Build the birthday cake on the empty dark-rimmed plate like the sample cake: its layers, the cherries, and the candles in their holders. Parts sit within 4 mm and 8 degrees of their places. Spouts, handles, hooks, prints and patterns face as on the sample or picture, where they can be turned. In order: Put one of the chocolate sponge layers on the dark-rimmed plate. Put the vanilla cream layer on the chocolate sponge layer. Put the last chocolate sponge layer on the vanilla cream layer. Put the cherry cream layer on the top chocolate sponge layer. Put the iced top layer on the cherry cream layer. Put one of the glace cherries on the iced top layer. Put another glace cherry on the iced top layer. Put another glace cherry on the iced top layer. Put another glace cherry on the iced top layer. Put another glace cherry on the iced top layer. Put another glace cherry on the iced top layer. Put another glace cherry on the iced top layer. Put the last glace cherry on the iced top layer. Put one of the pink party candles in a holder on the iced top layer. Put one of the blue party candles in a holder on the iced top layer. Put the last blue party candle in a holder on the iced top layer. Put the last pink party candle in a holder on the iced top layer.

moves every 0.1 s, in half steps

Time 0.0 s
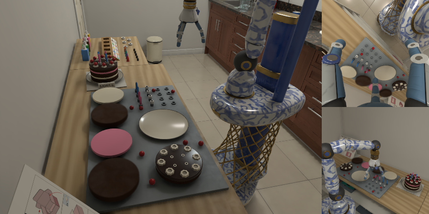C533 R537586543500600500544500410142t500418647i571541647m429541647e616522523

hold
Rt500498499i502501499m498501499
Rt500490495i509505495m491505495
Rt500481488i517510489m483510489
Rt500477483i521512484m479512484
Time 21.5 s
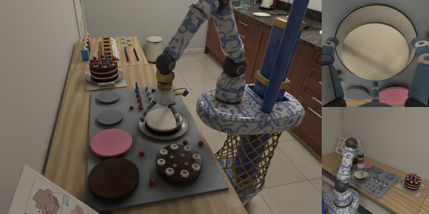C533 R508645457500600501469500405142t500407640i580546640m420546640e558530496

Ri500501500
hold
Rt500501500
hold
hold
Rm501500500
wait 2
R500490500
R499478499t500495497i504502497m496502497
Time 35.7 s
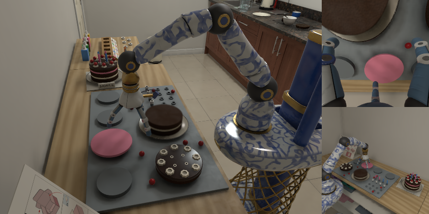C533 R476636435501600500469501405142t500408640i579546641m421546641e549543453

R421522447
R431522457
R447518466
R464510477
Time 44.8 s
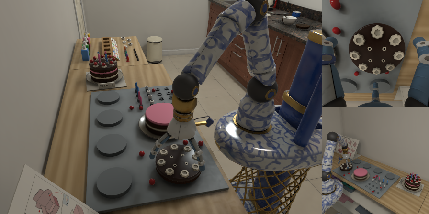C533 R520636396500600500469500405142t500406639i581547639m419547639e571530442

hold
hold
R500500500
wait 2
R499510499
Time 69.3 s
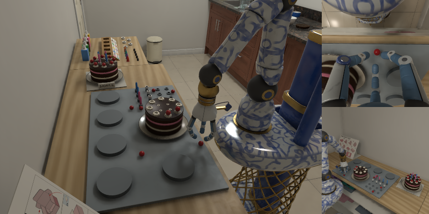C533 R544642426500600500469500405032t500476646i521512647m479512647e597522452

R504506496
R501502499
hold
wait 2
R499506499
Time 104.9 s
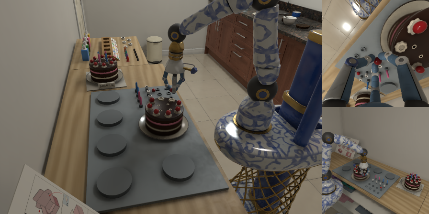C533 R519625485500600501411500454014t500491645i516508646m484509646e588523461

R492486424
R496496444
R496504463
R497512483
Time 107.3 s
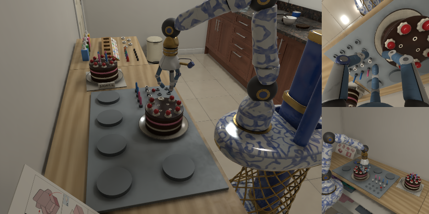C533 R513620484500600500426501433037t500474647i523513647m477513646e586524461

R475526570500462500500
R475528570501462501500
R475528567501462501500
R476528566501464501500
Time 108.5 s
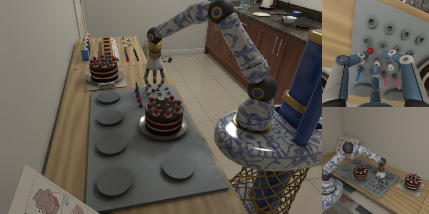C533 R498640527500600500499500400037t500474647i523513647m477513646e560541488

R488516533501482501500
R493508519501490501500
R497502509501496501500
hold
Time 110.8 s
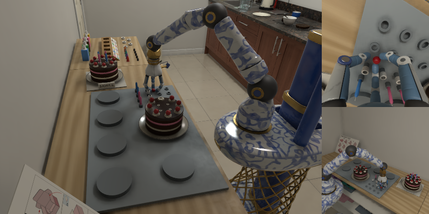C533 R497650532500600501508501400025t500479646i517510646m482511646e557547493

Rt500500501i500500501m500500501
Rm501499500
R501498499t500503499i496498498m505497498
Rt500506498i492496497m508495497
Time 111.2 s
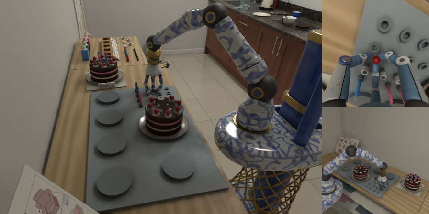C533 R497650532500600501508501400024t500479646i516510646m482510646e557547493

Rt500501501i499500501m500500501
R500502500t500498501i502501501
Rt500501499i498499499m503499499
R500502500t500507497i492495496m508496496
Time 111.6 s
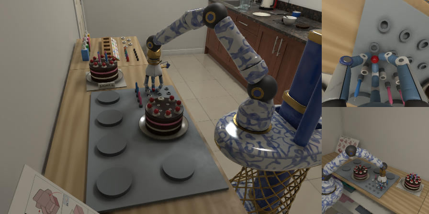C533 R497650532500600501508501400021t500481646i515509646m484509646e557547493

hold
hold
hold
R500488500
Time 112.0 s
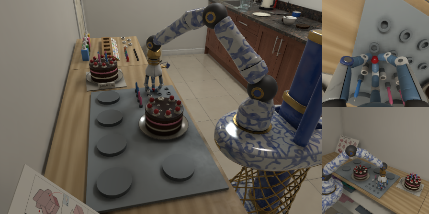C533 R497651532500600501508501400016t500483645i513507645m486508645e557547493

R500474497
R501462487500504500500
R503456473499508499500
R508452447499512499500
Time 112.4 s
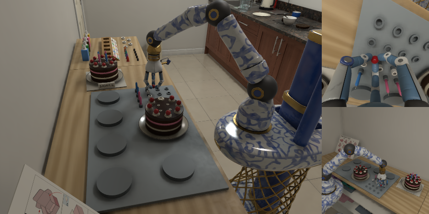C533 R497643528500600500505500400016t500483645i513507645m486508645e559543490

R511450425500516500500
R513452410500516500500
R513456405499518499500
R514460403499518499500
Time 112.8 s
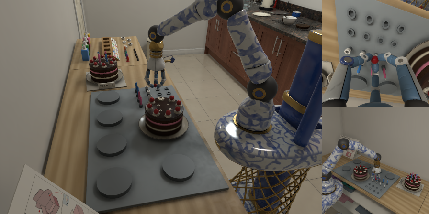C533 R500633510500600501492501400016t500483645i513507645m486508645e566534478

R514462401499518499500
R514466398497518500500
R516470399497518500500
R514476406499516499500
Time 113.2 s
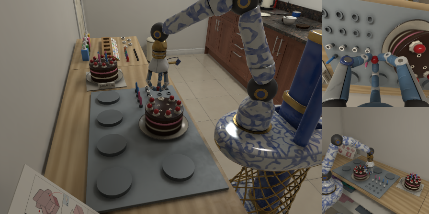C533 R503625488499600500479500402016t500483645i513507645m486508645e575528467

R512482418499514499500
R507492438499510499500
R506500456499508499500
R504510476
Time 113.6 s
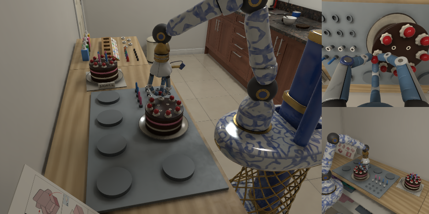C533 R505623474500600500471500404016t500483645i513507645m486508645e579526463

R501514493t500503499i495498498m504497498
R499510501t500501500i498499500m501499500
R499504501t500499500i501500500m499500500
R500502500t500499500i501500500m499501500
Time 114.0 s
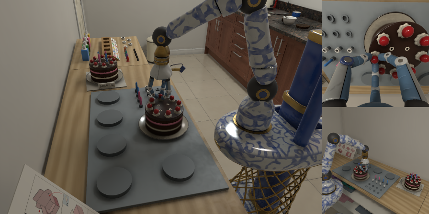C533 R505625472500600500470500405018t500482646i513508646m485508646e578526463

Rt500498499i502501499m499501499
Rm499501500
Rt500499500m499501500
Ri503502501m499501501
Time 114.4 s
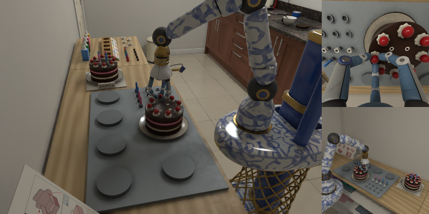C533 R505625472500600500470500405021t500480645i515509645m484509645e578526463

Rt500498501i503502501m498501501
Ri503502501m498501501
Ri502501501m498501501
Ri502501501
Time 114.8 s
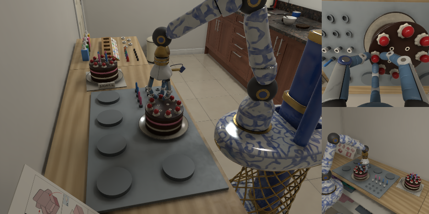C533 R505625472500600500470500405027t500478646i518511646m482511647e578526463

R500494500t500499500
R500484500
R500472500
R500456500
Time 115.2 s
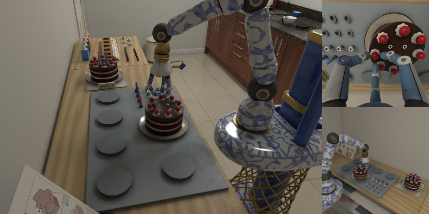C533 R505620472500600500470500405028t500478646i519511647m481511647e579526462

R499452501t500503501i497498500m502499500
R496464504t500505499i493496497m508496497
R489482512t500501500i499499500m501499500
R475504523t500505498i495497498m505497498
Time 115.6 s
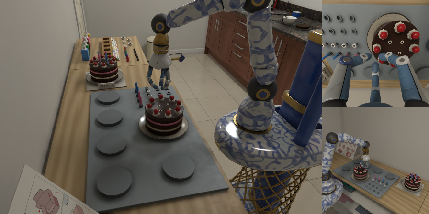C533 R503614474500600500470500405020t500481646i515509646m485509646e581525462

R461526535t500512495i486492493m514492493
R449544545t500501500i499500500m501500500
R442552553501502501500t500495503i506503503m494503503
R441554554t500493503m491505504
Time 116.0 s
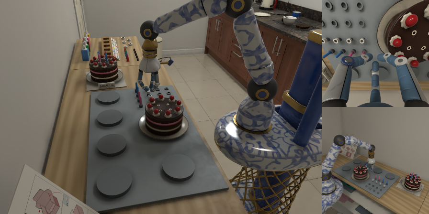C533 R491624484500600500469500405016t500483646i514508645m487508646e568531467

R448552550
R457544539
R467532529
R479522519
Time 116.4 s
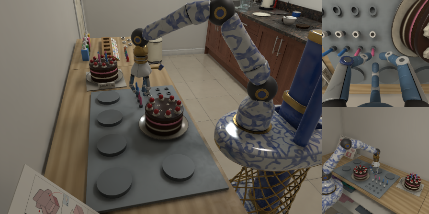C533 R483633492500600500469500405021t500481646i516509646m484509646e557538473

R489512512
R496504504
hold
hold
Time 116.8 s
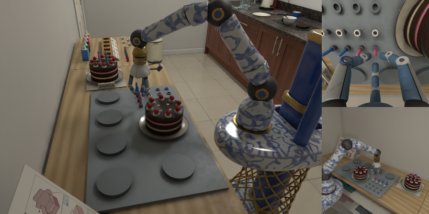C533 R482634493500600500469500405021t500481646i516509646m484509646e555540474

hold
hold
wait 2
R500508500
R499518501
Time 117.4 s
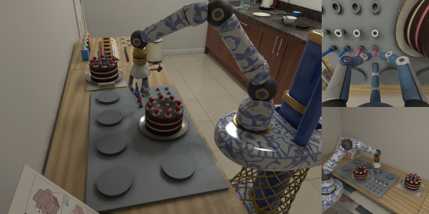C533 R482635493500600500469500405021t500481646i516509646m484509646e555540474

R499530501
R499536501499500499500
R499530501
R499520501t500502500i498499500m502499500
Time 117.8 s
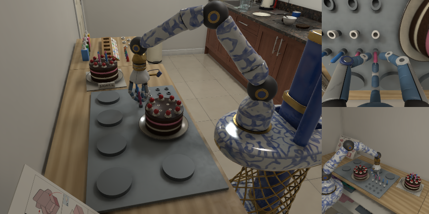C533 R482641494501600500469500405021t500481646i516509646m484509646e552542475

R501510499t500504500i496498500m504498500
R501504499t500504500i496498500
Rt500504500i496498500m504498500
Rt500504500i496498500m504498500
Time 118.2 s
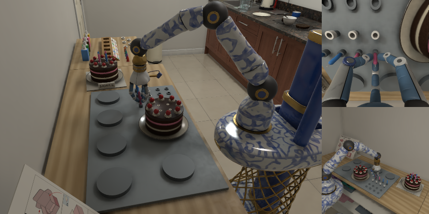C533 R482643494500600500469500405012t500486646i512507647m488507647e552543475

Rt500503499i495497498m505497498
Rt500512494i483490490m516490490
Rt500502500i497498499m502498499
Rt500508496i490495494m510494494
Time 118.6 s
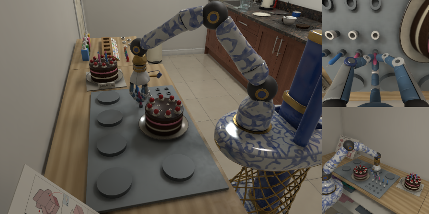C533 R482643494500600500469500405006t500488646i509505646m490505646e552543475

Rt500515492i482490488m519490488
Rt500517491i480489486m521489486
Rt500514492i482490488m519490488
R500492500i483490488m517489488
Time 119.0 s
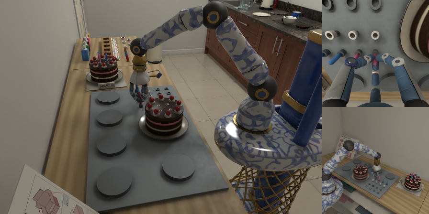C533 R482643494500600500469500405004t500490646i509505645m491506646e552543475

R501482501t500512493i484490489m516490489
R506472503
R511468503i485491490m516491490
R530470506
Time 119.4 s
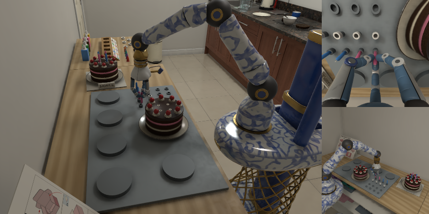C533 R484637494500600500469500405004t500490646i509505646m491505646e555540474

R547476509
R548480510
R541488509
R530494506
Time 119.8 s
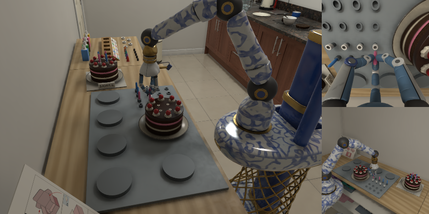C533 R494633496500600500469500405004t500490646i509505646m491505646e563535474

R518496504
R507498501
hold
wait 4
Rm515490490
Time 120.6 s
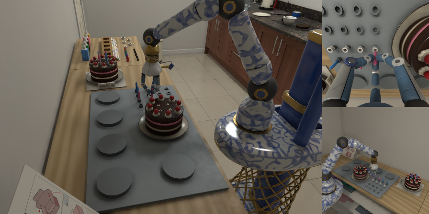C533 R495633496500600500469500405004t500490646i509505646m491505646e564534473

hold
hold
R501508501
R501518501
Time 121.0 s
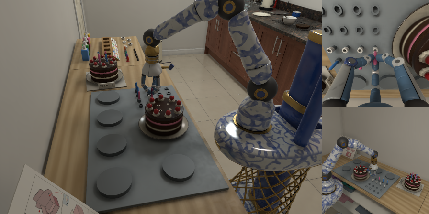C533 R495634497500600500469500405004t500490646i509505645m491505646e564534473

R500522503
R499522501
R500520500
R501518499
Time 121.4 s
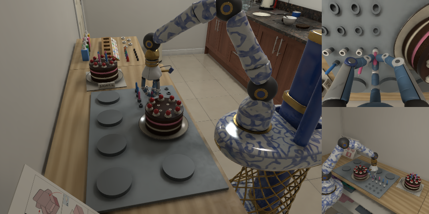C533 R495638497500600500469500405004t500490645i508505645m491505646e563535474

hold
Rt500513493i484491490m516490489
Rt500514492i483490489m517489488
hold
Rt500513493i485491490m516490489
R500494500t500510495i488493493m513492492
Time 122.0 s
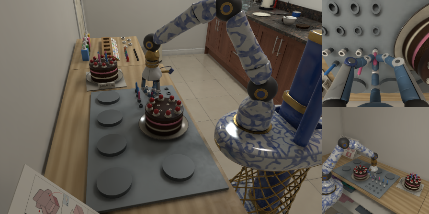C533 R495639497500600500469500405004t500490645i508505645m491505645e562535474

R500480500t500508496i490494495m510493494
R503452497t500507496i492495496m509494495
R505430491t500507497i492496496m508494496
R509424479t500506497i493496496m507495496
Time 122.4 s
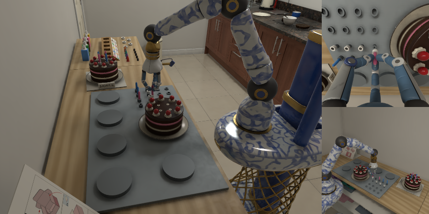C533 R496627495500600500469500405005t500489646i509505646m491505646e566532472

R515426467i494497497m507495496
R523426450t500506497
R529430437t500505497i495497497m506496496
R535440425500498500500
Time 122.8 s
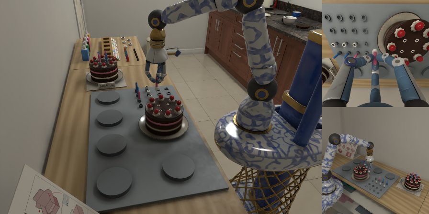C533 R501611483500600500469500405006t500489646i509505646m491505646e577527466

R536448418
R539462413m506496497
R539478415t500505498
R536492421
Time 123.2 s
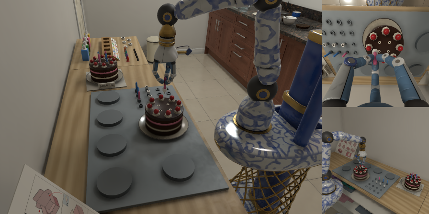C533 R510604464499600500470500405006t500489646i509505646m490505646e589523459

R531506433i496497498
R524522448
R517534464
R508530480
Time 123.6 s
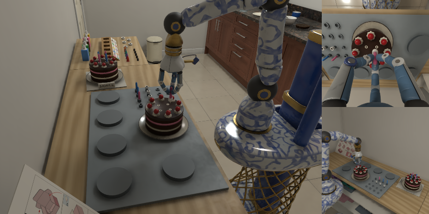C533 R515609454500600500470500405006t500489646i510505646m491505646e593522456

R501522493
hold
R500502500
R500500500
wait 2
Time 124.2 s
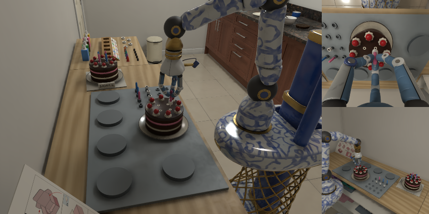C533 R515611454500600500470500405006t500489646i510505646m491505646e592522456

hold
hold
R500506500
R499514499499500499500
R499520499
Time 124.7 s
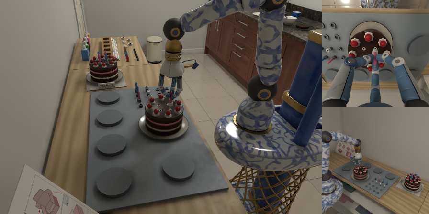C533 R514613453500600499470499405006t500489646i510505646m491505646e591523457

R500522500
R500520500
R500516500
R499516501
